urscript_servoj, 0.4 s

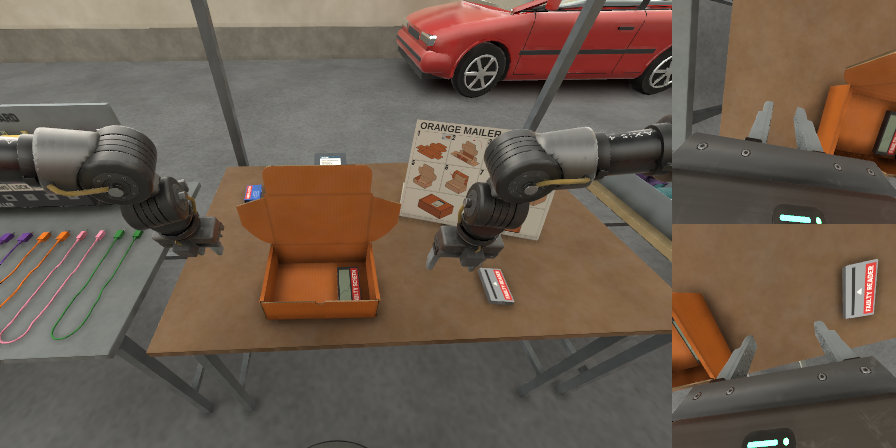R joints 109 43 -119 123 -68 -7 -6, 479 -300 123, 17 -2 -99, -13 -99 0, 82. L joints 109 34 -118 114 -63 -11 -17, 556 238 145, 34 -2 -94, -8 -100 0, 30. Torso joints 699. Base. Camera 132 -8 618, 71 -7 -70, -9 -100 0
servoj([1.8983, 0.7563, -2.0721, 2.1423, -1.1939, -0.1162, -0.1030]) # right
rq_move(66) # right
servoj([1.9063, 0.5946, -2.0592, 1.9920, -1.0938, -0.1999, -0.2985]) # left
rq_move(184) # left
set_torso([0.699])
set_base([0.000, 0.000, 0.0000])

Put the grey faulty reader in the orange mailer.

servoj([1.9313, 1.0466, -2.1215, 2.0548, -1.2063, -0.1051, -0.4365]) # right
servoj([1.9075, 0.5928, -2.0587, 1.9920, -1.0953, -0.1988, -0.2965]) # left
set_base([0.000, 0.000, -0.0004])
